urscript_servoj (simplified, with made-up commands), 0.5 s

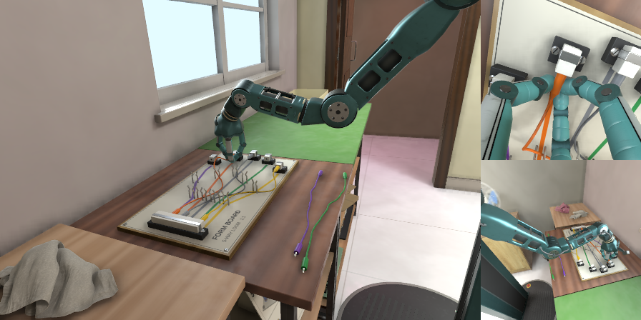R joints -18 34 73 -18 -66 -165, 623 123 34, 7 -12 -99, -100 -3 -7, 2, tips 0 -15 152, 6 3 149, -6 3 151. Torso joints 627. Base. Camera 12 852 400, 58 -73 -37, -80 -60 -7
servoj([-0.3072, 0.5868, 1.2702, -0.3119, -1.1439, -2.8821])
rq_move(251)
set_thumb([0.000, -0.015, 0.152])
set_index([0.006, 0.003, 0.149])
set_middle([-0.006, 0.003, 0.151])
set_torso([0.627])
set_base([0.000, 0.000, 0.0000])

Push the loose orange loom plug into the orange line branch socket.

servoj([-0.3161, 0.5914, 1.2549, -0.3494, -1.1446, -2.8720])
rq_move(209)
set_thumb([0.000, 0.010, 0.136])
set_index([-0.019, -0.011, 0.127])
set_middle([0.021, -0.012, 0.126])
set_base([0.000, 0.000, -0.0016])
